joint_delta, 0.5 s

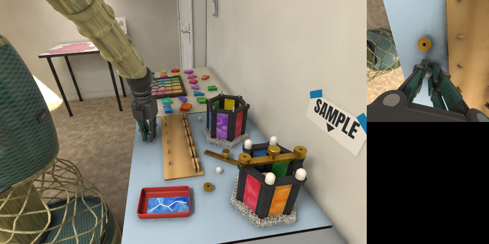R joints 136 16 39 124 -60 -43 7, 567 -25 21, 0 0 -100, 92 -39 0, 14. Torso joints 501. Camera 650 -689 480, 7 84 -53, 99 -11 -5

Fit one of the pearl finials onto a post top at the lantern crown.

R511509508497516484486493
